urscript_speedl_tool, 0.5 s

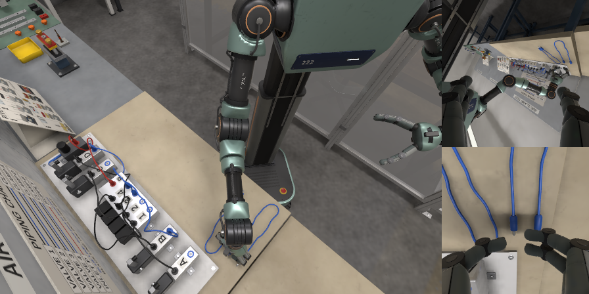R 55 908 116, -2 100 -7, 77 -3 -64, 24, tips 0 -21 130, 12 20 130, -12 20 131. L 541 649 421, -93 35 12, 2 36 -93, 126, tips 0 75 145, 12 -74 147, -12 -74 147. Base. Camera 1780, 2 86 51, 100 -2 0

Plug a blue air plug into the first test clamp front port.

speedl(in_tool([0.029, -0.004, 0.084, -0.10, 0.01, 0.03]), a=5) # right
rq_move(207) # right
set_thumb([0.000, 0.000, 0.000]) # right
set_index([0.000, 0.000, 0.000]) # right
set_middle([0.000, 0.000, 0.000]) # right
speedl(in_tool([0.000, 0.000, 0.000, 0.00, 0.00, 0.00]), a=5) # left
rq_move(0) # left
set_thumb([0.000, 0.000, 0.000]) # left
set_index([0.000, 0.000, 0.000]) # left
set_middle([0.000, 0.000, 0.000]) # left
set_base([0.000, 0.000, 0.000])
